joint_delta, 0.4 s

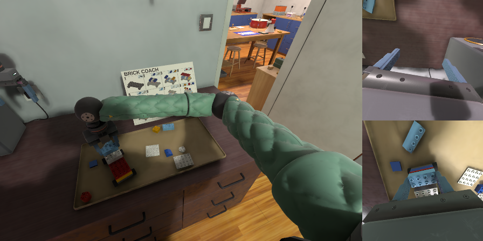R joints 74 10 -84 104 -105 96 66, 610 205 83, 0 0 -100, 45 -89 0, 62. L joints 80 66 -67 96 -93 104 -151, 774 520 263, 0 0 -100, 0 100 0, 110. Torso joints 641. Camera 144 -12 607, 73 -16 -66, -21 -98 1

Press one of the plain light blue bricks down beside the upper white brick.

R494500494495494494497490 L500499500498500500499500 T499
